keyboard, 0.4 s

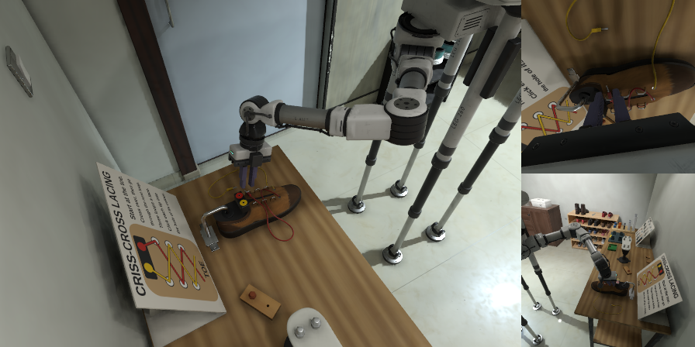R -86 816 622, -16 92 -36, 86 31 40, 18. Camera 1734, -4 78 63, 100 6 0

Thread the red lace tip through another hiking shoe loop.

> a1 f3
